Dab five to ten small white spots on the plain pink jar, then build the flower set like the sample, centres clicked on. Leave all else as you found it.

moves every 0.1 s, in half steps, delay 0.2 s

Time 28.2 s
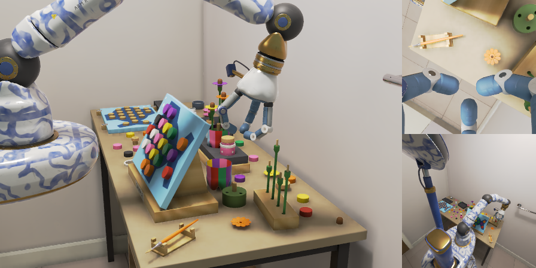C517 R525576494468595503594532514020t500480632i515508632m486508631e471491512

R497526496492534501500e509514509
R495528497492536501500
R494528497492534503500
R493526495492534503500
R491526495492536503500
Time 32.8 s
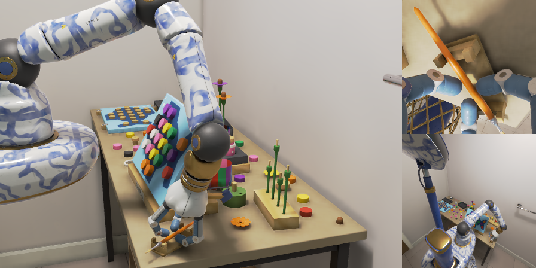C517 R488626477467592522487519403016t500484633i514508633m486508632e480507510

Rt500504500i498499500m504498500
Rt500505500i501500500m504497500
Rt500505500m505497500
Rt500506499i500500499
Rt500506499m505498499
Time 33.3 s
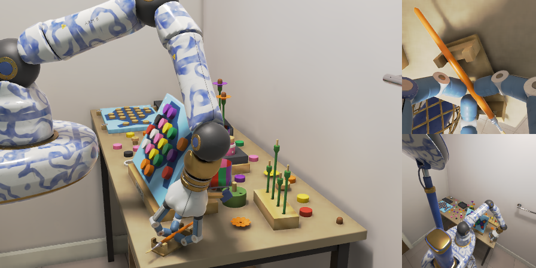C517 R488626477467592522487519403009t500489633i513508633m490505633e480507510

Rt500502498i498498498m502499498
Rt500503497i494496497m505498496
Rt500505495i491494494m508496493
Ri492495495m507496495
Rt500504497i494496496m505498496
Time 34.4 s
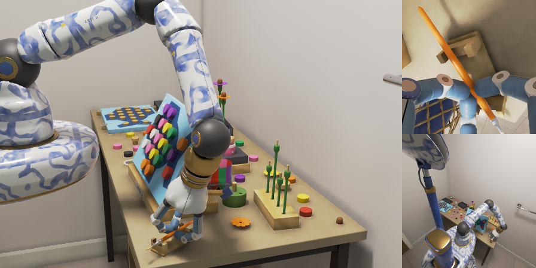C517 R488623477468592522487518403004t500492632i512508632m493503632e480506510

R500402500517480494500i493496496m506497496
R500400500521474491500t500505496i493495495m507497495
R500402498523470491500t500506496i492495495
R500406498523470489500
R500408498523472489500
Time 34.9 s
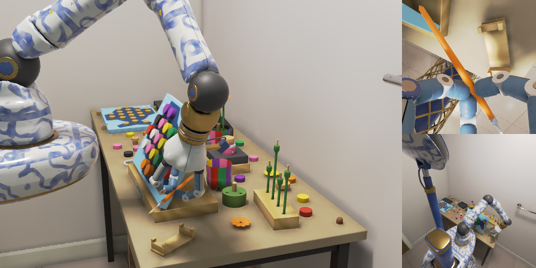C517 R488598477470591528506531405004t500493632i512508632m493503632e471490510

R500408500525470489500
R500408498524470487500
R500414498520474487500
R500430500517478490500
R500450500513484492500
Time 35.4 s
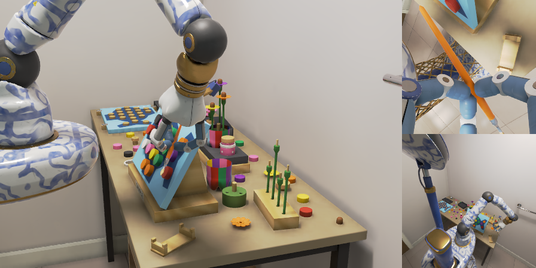C517 R488571477472588539537547420004t500493632i512508632m493503632e457474503

R502474500508492497500
hold
R500500500t500504497i493495496m506497496
Rt500503498i494496497m505498497
hold
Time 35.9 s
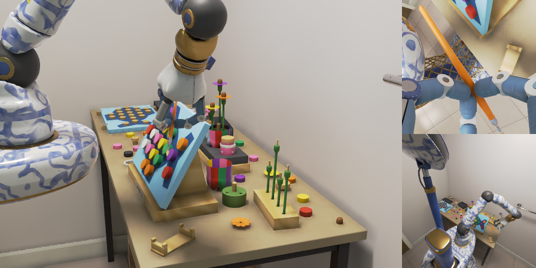C517 R488564477472586542545550426004t500493632i512508632m493503632e454472502

Ri494496496 B500503500
B501507500
B501513500
B501518500
B502523500
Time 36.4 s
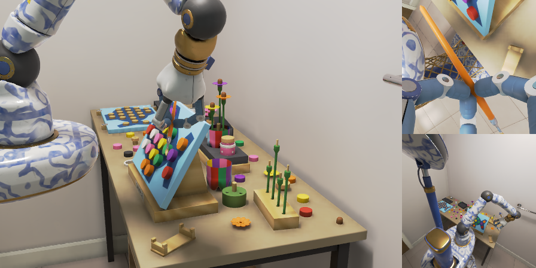C517 R487564479472586542545551426004t500493632i512508633m493503632e454472503

B503528500
B503533500
B503537500
B503541501
B503545501
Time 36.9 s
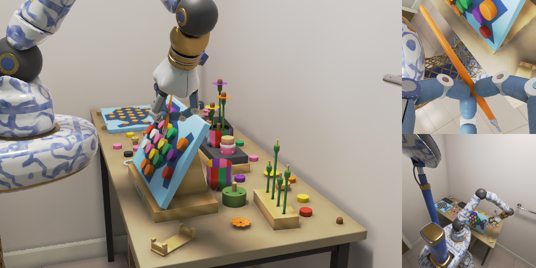C517 R483564496472586542545551426004t500493632i512508633m493503632e450472520

B504549500
B504553500
B504555500
B505556500
B505559500
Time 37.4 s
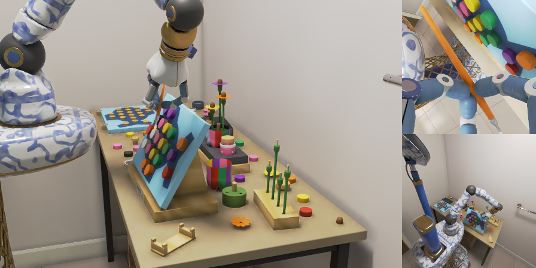C517 R477564523472586542545551426004t500493632i512508633m493503632e443472547

B505560501
B505561501
B505561500
B505561500
B505562500
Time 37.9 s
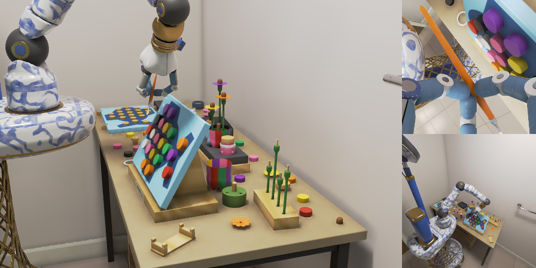C517 R469564555472586542545551426004t500493632i512508633m493503632e435472579

B505561501
B505559501
B505557500
B504556500
B504552500
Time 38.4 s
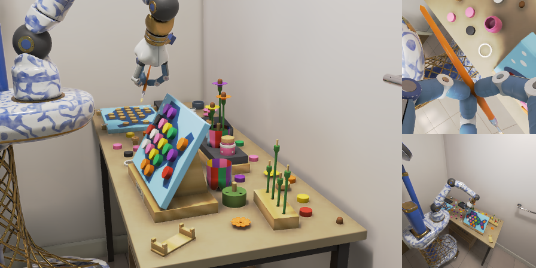C517 R461564587472586542545551426004t500493632i512508633m493503632e427472612

B504549500
B504546500
B503542501
B503538500
B503534500
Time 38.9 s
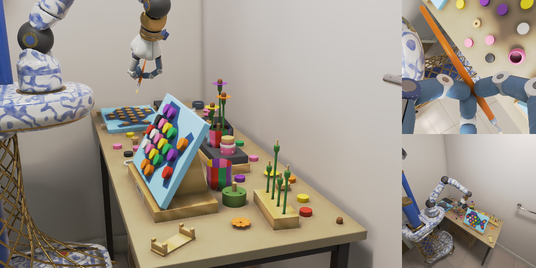C517 R455564611472586542545550426004t500493632i512508633m493503632e422472633

B503529500
B502524500
B501520500
B501514500
B501509500
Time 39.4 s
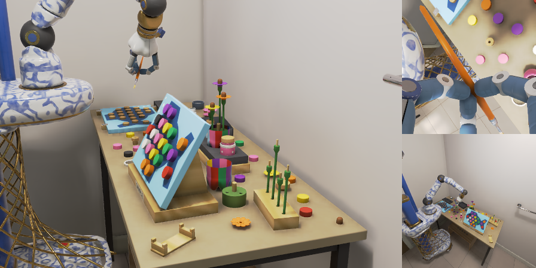C517 R451564627472586542545551426004t500493632i512508633m493503632e418472650

hold
hold
hold
hold
hold
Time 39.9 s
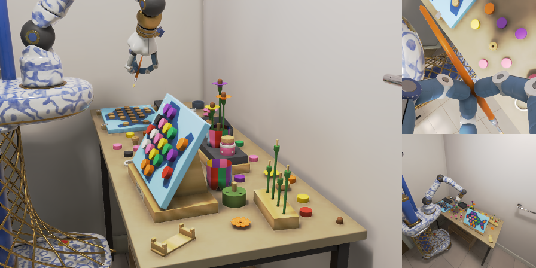C517 R450564630472586542545551426004t500493632i512508633m493503632e417472654

R504506526502496498500
R509514553505492495500
R513522579509490493500
R517528593511488492500
R518528602511486490500i494495495
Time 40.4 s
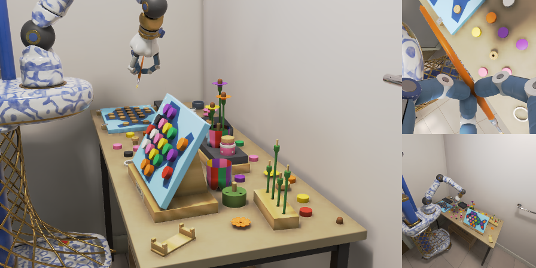C517 R452566638472586543549551430004t500493632i512508633m493503632e416472656

R518528604511486490500t500504497i493494494m506497495
R518528602513486490500t500505497i492494494m507497495
R518530602513486490500
R518530602513486488500
R518528602511486488500
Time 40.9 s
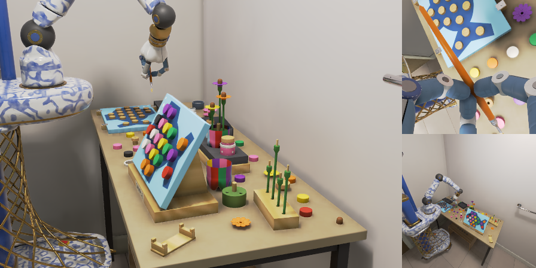C517 R457574666473583548562554443004t500493632i512507632m493503632e416472664

R518528602511488488500
R518530601513488488500
R518530602513486488500e517522536
R520528602513486488500
R518530604513488488500
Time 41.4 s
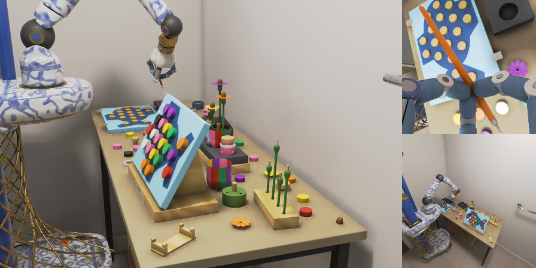C517 R462583694474581553574552457003t500493632i512507632m493503632e420476671

R518530602513488488500
R518530602510488486500
R520530602510488486500
R520528602512488486500
R520530602512488486500
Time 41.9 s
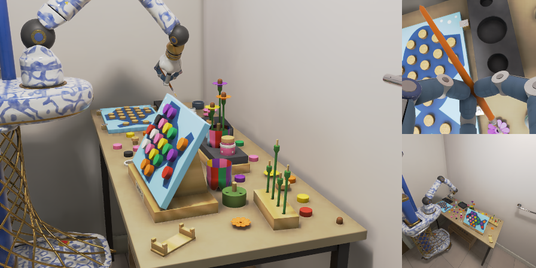C517 R468592726475577558585547474003t500493632i512507632m493503632e426486683

R520530602512488486500
R520528602512490486500
R520530604512490486500e512554545
R520530604510488486500
R520530602510488486500
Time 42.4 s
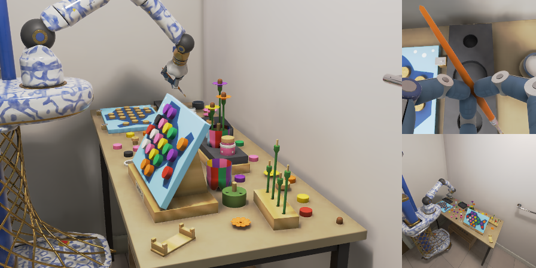C517 R473599752476574563591539488003t500493632i512507632m493503632e430496691

R519528596512490486500
R517522578511492488500
R514516557507496491500
R508508527503498494500
hold
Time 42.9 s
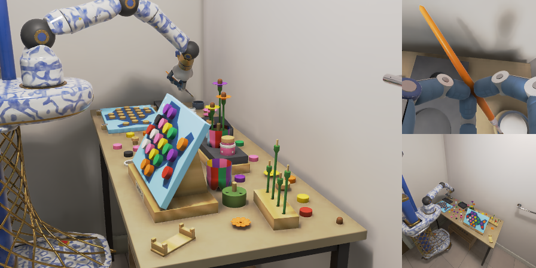C517 R477606778477571567596530501003t500493632i512507632m493503632e433516703

R502500500t500503498i494496496m505498497
hold
R502502500
R514514498502500502500
R526528496
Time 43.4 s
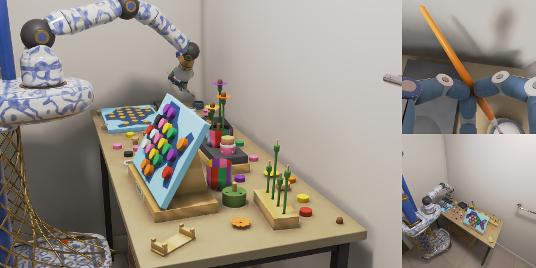C517 R478607779478571567596528502004t500492632i512508632m493503632e433516703

R526536496502500502500
R518534498
R514532496
R510526497
R504514497
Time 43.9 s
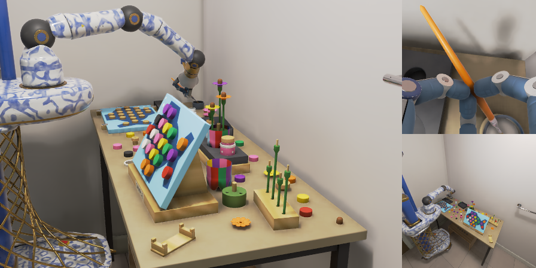C517 R483615778477570568595530502004t500492632i512508632m493503632e437530703

hold
hold
R500500500
hold
R500498500
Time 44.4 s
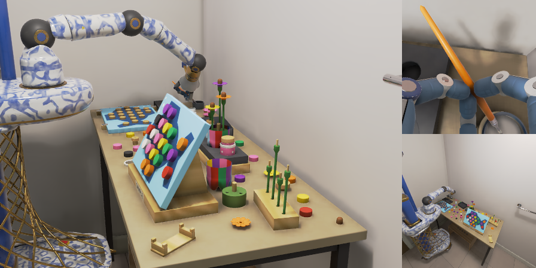C517 R484617778477569568596529502004t500492632i512508632m493503632e437531702

R500494500
R498492500
R498490500
R498490500
R498492500
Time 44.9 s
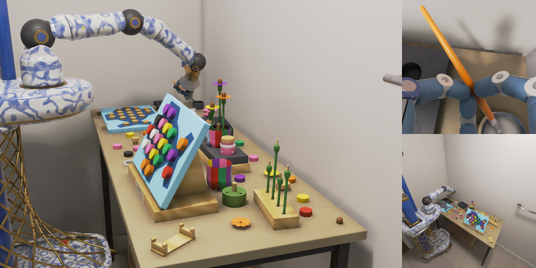C517 R484616778477569568596529502004t500492632i512508632m493503632e437531702

R498488500
R496482503
R494476503
R494472503
R495462495500498500500
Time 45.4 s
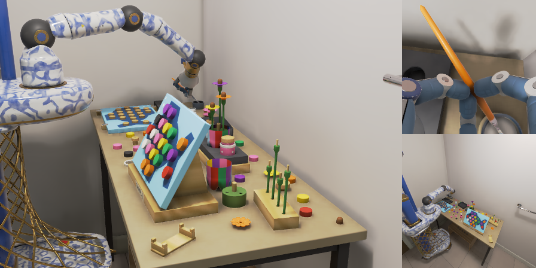C517 R483612779477569568596529502004t500492632i512508632m493503632e436526702

R493448481498496498500
R488444455495494497500
R479458422493490493500e485418478
R474476401491486491500t500505497m506498496
R471490395489484491500t500505496i493495495m507497495
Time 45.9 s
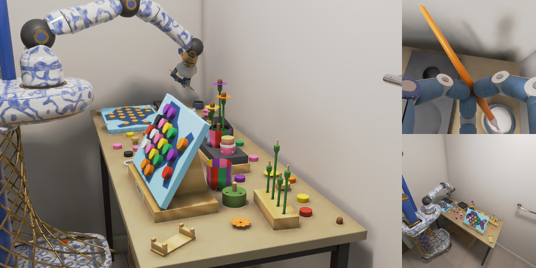C517 R480600769477572565596526505004t500492632i512508632m493503632e434510699

R471498395489484491500t500506496i492495495
R473500393489484491500m508497495
R473500393489484491500
R473500393487484494500
R473500391487482494500
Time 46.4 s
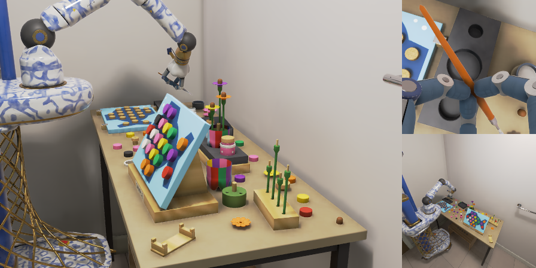C517 R473599743476579556597519515003t500493632i512508632m493503632e431496691

R471500393489482493500
R471500393489482493500
R473500393487482494500e487474478
R473500393487484496500e487478480
R473500391489482495500e489480475
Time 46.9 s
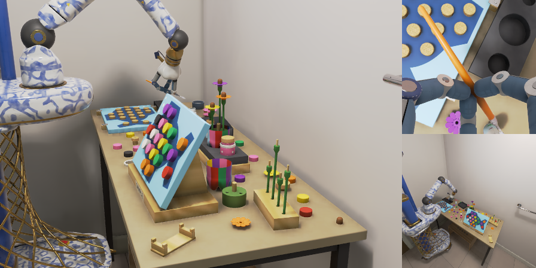C517 R465599713474586544595514529003t500493632i512508632m493503632e427486681

R473500393489482495500
R473500393487482496500
R473500393487482496500
R473502391488482498500
R473502393490482497500
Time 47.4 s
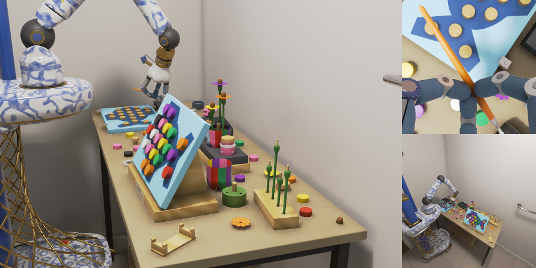C517 R457599684473591531590513542003t500493632i512508632m493503632e423480674

R473500393490482497500
R473500391488482498500
R473500391488482498500
R473502393488482500500
R473500393488480500500e503502477
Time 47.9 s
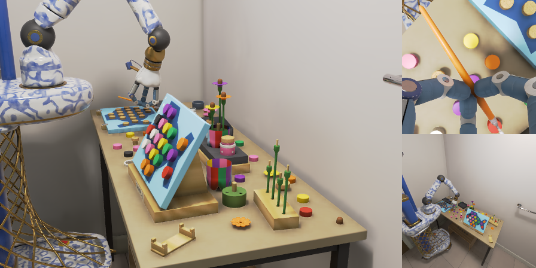C517 R449599654471594518582515555003t500493632i512508632m493503632e422476665

R473500391488480500500e503502477
R473502391490482499500e504504473
R473502391490482501500
R473500393488482502500
R473504393488482502500
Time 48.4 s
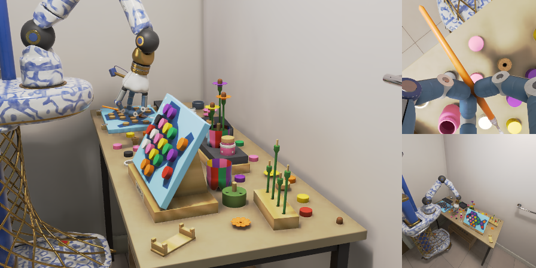C517 R441599622470595503571520567003t500493632i512508632m493503632e422477656

R473510395488482502500
R480534412490484501500
R488570443
R494586473496496501500
R499574490
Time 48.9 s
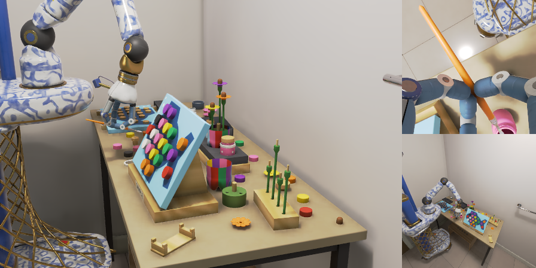C517 R435607598469595492561526575003t500493632i512508632m493503632e427483645

R498546498498498498500
R500520500
Rt500505497i493495496m506497496
Rt500504497i494496496m505498496
hold
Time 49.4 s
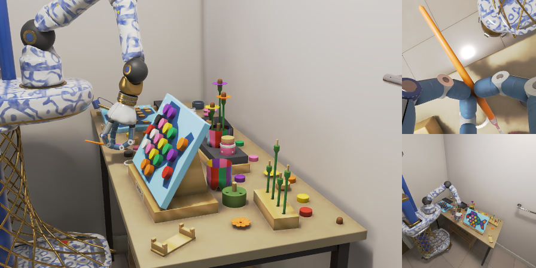C517 R434618597469595490560527575003t500493632i512508632m493503632e432491642

hold
R509500505500500498500
R519500509502500498500
R519500509
R513500506
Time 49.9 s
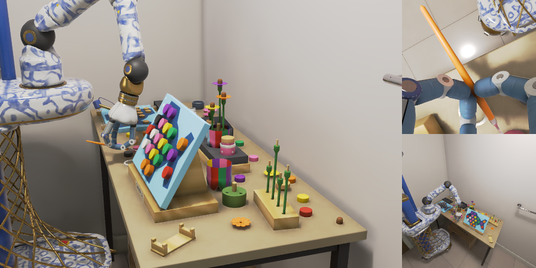C517 R436618598470595490560527575004t500493632i512508632m493503632e432491642

R496500501
R483500496500502498500
R485502506500512498500
R491506519500520500500
R494508529500526500500
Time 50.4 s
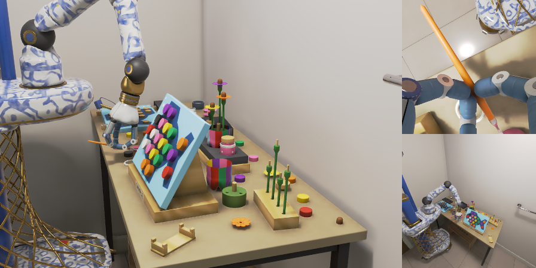C517 R436618599471595492564526573004t500493632i512508632m493503632e431490642

R492508531500530500500e508506513
R493506525500526502500
R497504519500518502500
R497502508
hold
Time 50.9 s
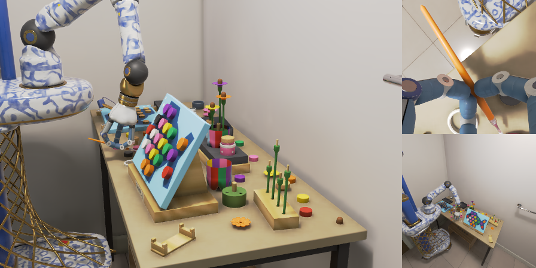C517 R434620606469595498578526557004t500493632i512508632m493503632e433492645

hold
R500500500
R502500502
R506500501
R510500503
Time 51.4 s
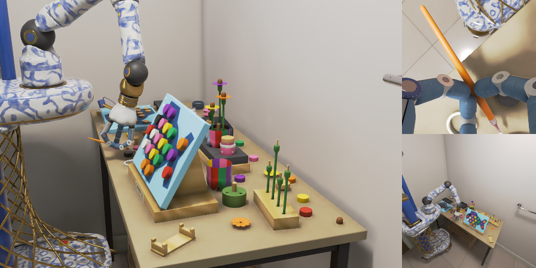C517 R434621606469595499579526556004t500493632i512508632m493503632e433492645

R512500502
R510500503
R499498504500502500500
R487498506500506500500
R487496512500514500500
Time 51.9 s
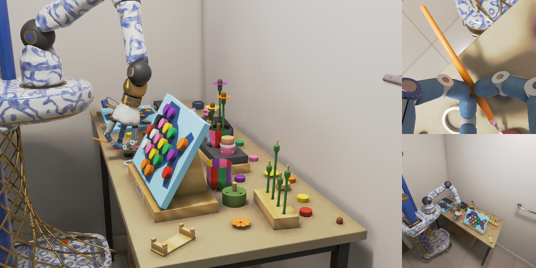C517 R436621607469595499579526556004t500493632i512508632m493503632e434492646

R497494521500520500500
R502490530500526500500
R504490532500528500500
R504492526500524500500
R502496518502518502500
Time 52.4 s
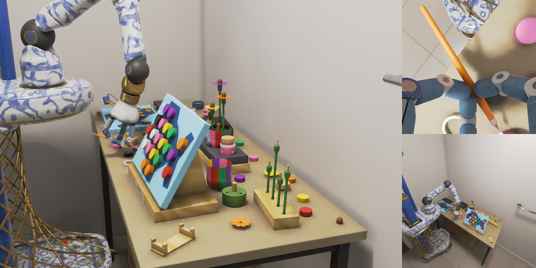C517 R435619613469595504587526541004t500493632i512508632m493503632e433490647

R501498510
hold
R498498500500500500500
hold
R502500500
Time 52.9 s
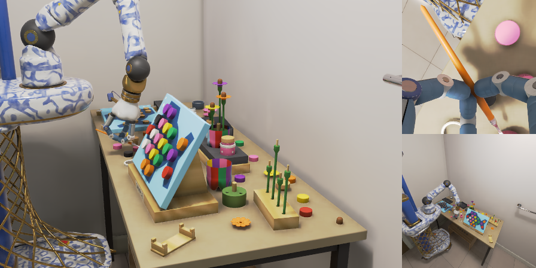C517 R435618616469595508591527532004t500493632i512508632m493503632e432490648

R506500499
R510500497
R512500496
R508500497
R498500502
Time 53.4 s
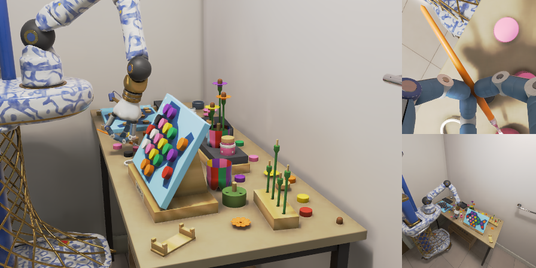C517 R437618616469595508591527532004t500493632i512508632m493503632e433490648

R489500510500504500500
R494502517500514498500
R503506522500522498500
R510508527500526500500
R514508528500528502500
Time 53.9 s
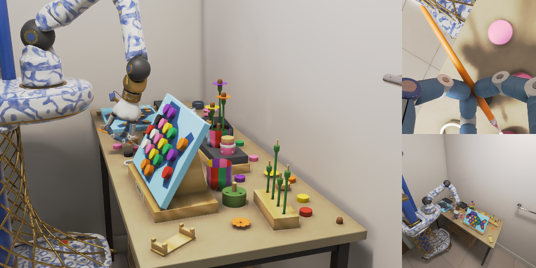C517 R437619619471595510594526524004t500493632i512508632m493503632e433490649

R511506525500524500500
R506504517500516500500m506498496
R503502508500508500500
R502500502
hold
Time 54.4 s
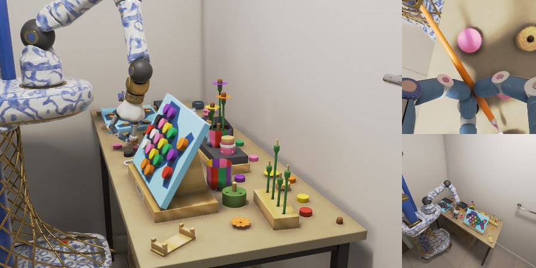C517 R439621624473595515596527506004t500493632i512508632m493503632e434491650

hold
R504500497
R507500495500502500500
R509498493
R507498495
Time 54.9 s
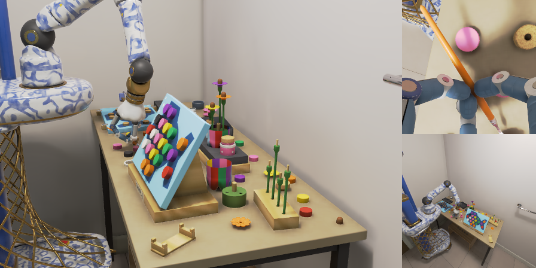C517 R440621624473595515596526506004t500493632i512508632m493503632e434491650

R500500502500502500500
R494498513500504500500
R500496518500512500500
R511494521500520500500e500498514
R519492522500526500500
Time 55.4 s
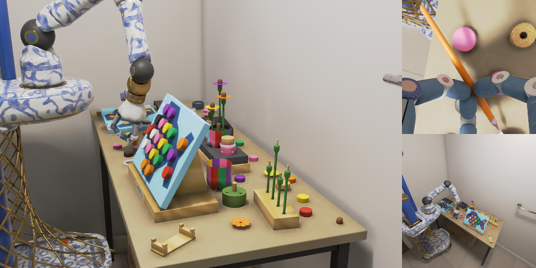C517 R440620625473595516596527503004t500493632i512508632m493503632e434491650

R521490523500530500500
R517492520502524500500
R512494513502516500500
R507496507
R502498502500504500500
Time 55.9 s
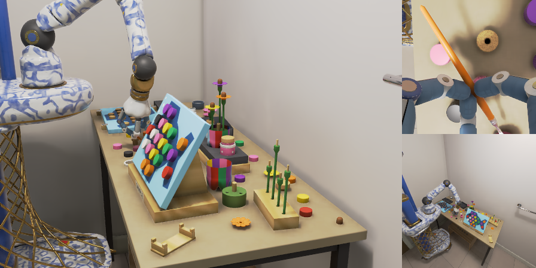C517 R445618631478595522595527481004t500493632i512508632m493503632e433490653

R500500500
hold
hold
R501500496
R505500489
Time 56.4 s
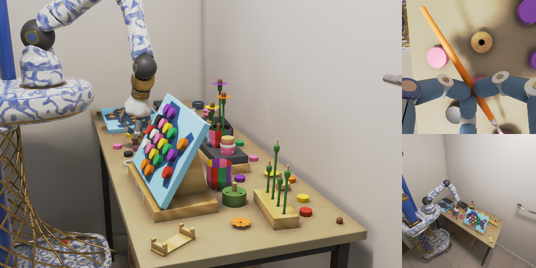C517 R446618631478595523594527478004t500493632i512508632m493503632e433490653

R504500487500500502500
R503500492
R501500504500502500500
R498500516500504500500
R507502519500512500500
